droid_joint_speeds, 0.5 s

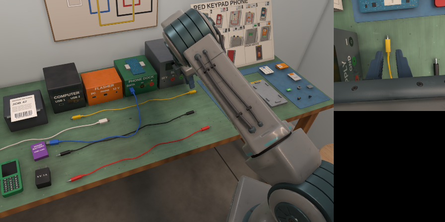R joints 28 64 -37 71 18 51 75, 437 -525 58, -22 -23 -95, -73 69 0, 22. Torso joints 545. Base. Camera 216 328 718, 25 -69 -68, -92 -39 5

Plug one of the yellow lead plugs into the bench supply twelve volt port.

[0.03, 0.02, 0.00, -0.02, 0.01, 0.01, 0.02, 0.80, 0.000, 0.000, 0.000, 0.000]
